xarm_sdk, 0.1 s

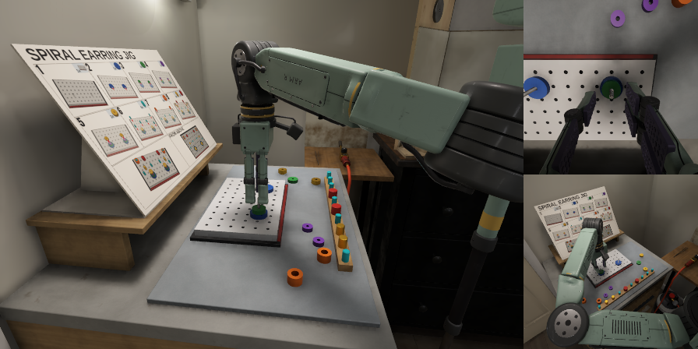R 688 59 92, 0 0 -100, 0 100 0, 39. Base. Camera 601 588 345, 14 -91 -38, -99 -14 -1
arm.set_servo_cartesian([687.7, 59.0, 91.6, -179.9, 0.0, -179.8])
arm.set_gripper_position(279)
base.move(0.0, 0.0, 0.0)

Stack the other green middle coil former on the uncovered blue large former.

arm.set_servo_cartesian([679.7, 28.6, 110.9, -179.9, 0.0, -176.3])
arm.set_gripper_position(309)
base.move(-0.1, 0.2, 0.0)
